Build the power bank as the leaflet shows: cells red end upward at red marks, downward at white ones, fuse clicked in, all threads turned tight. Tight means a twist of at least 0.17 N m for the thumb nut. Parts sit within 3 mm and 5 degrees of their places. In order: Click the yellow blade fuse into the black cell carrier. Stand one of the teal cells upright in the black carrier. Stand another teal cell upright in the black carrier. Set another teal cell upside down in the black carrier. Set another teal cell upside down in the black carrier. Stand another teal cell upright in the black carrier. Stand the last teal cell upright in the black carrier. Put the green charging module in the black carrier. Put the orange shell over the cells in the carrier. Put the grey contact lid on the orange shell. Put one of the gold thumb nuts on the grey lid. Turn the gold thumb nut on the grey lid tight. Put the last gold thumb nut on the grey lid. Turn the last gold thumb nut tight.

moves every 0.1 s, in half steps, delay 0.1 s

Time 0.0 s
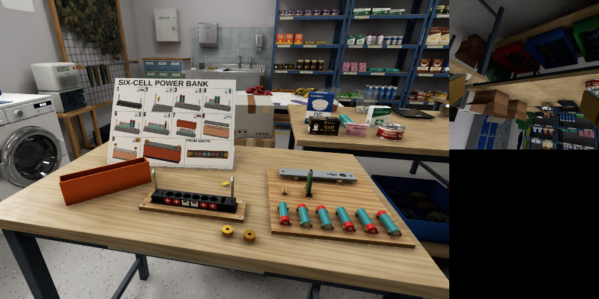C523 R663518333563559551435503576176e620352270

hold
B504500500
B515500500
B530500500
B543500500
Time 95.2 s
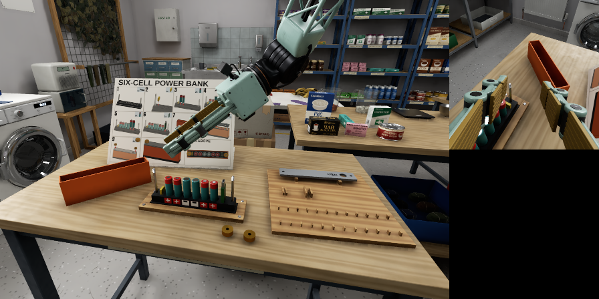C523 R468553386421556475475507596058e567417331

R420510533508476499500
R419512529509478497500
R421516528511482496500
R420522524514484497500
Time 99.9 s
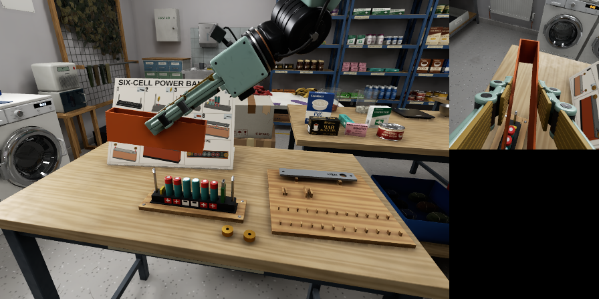C523 R469536374418557505505499600038e566389312

R565554481497516484500
R535568490497510486500
R511554496497506491500
R500524500498502494500
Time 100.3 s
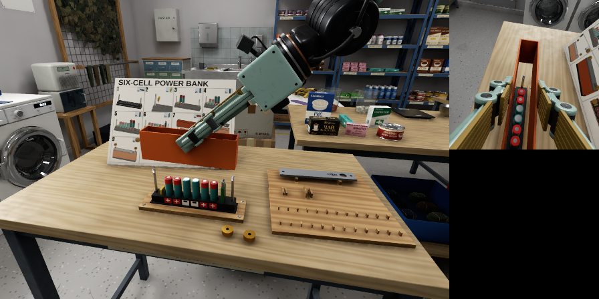C523 R484546369425565514518499598038e569385310

hold
hold
hold
hold
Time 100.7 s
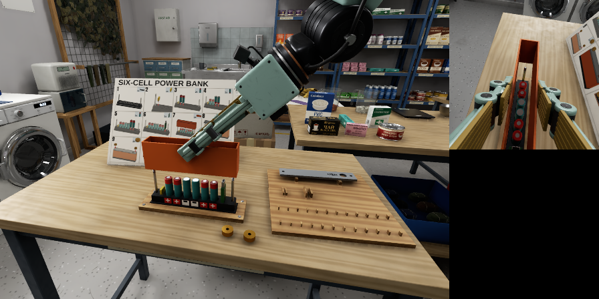C523 R484549369427567514519500598038e568386310

R501538502
R501574502
R499584503
R502568499
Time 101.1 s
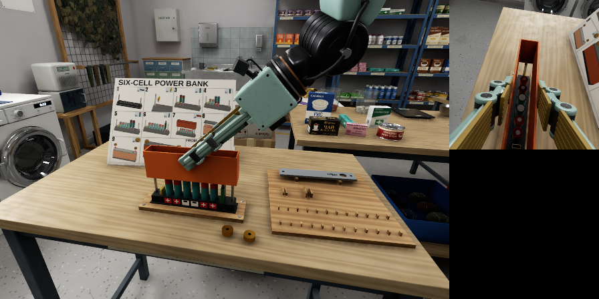C523 R484557369428568513518500598038e566392314

R502550499
R500540500
R500528500
R500520500500500500500
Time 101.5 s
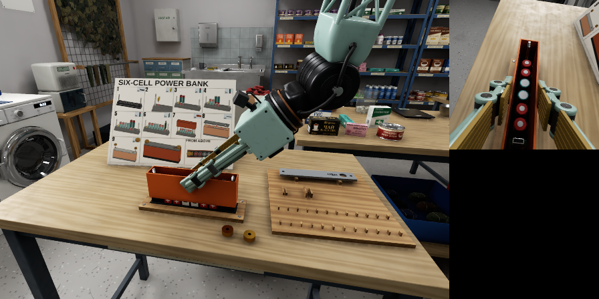C523 R484570369427567514519500598038e563403321

R500512500
R500504500
hold
hold
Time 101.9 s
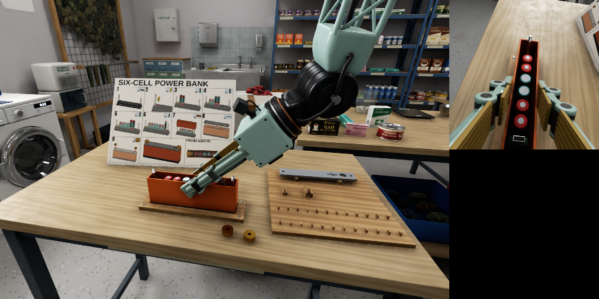C523 R484572369427567514518500598038e563404322

R500502500499500498513
hold
hold
R500500500500500500500
hold
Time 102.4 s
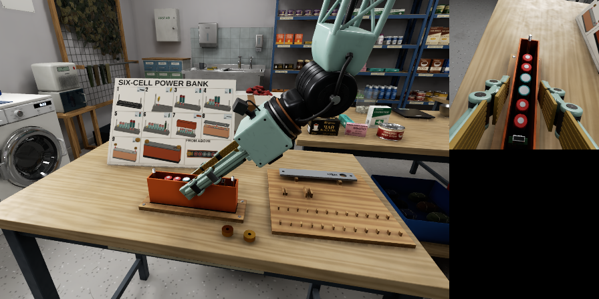C523 R484572369427567513518500598051e563404322

R500500500
hold
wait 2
R528474494500500500505
R558448490
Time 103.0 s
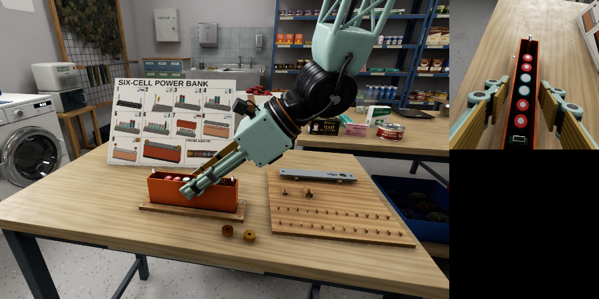C523 R486571369427567514518500598051e564402321

R576428494
R578432504500500500500
R586444514498500501500
R597456523498500501500
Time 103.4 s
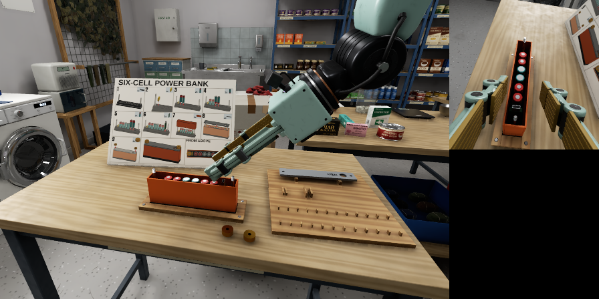C523 R501557369427567515520499598056e575391318

R603472531498500501500
R603480533
R604488535
R605494537
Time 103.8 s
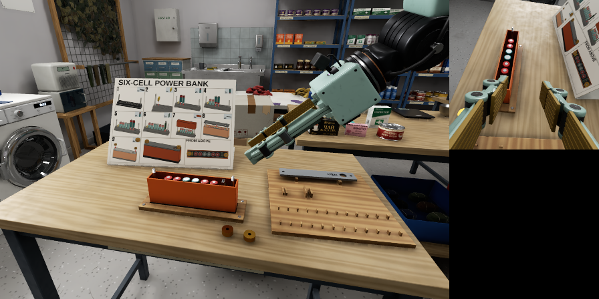C523 R523551375427566515520500598056e593385319

R605500537499498498500
R603506538
R601512540499498496500
R602516542501498496500
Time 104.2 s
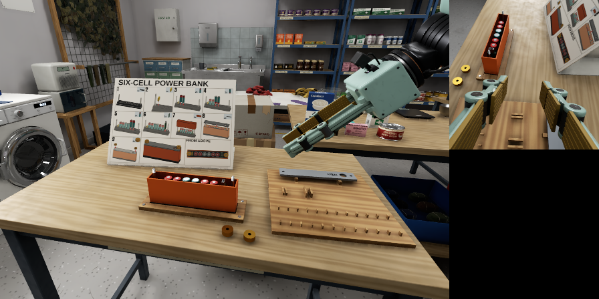C523 R549552384427567514519500598056e614387324

R598520543501498496500
R596526542501498496500
R592538544
R580550546501500496500
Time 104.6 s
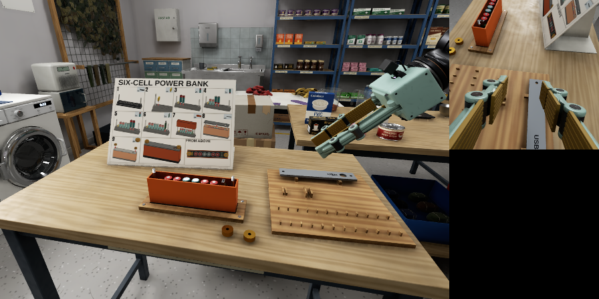C523 R571558393428568512516500599056e629395329

R546566539501496496500
R512572528499496496500
R497550514501498497500
R495514504
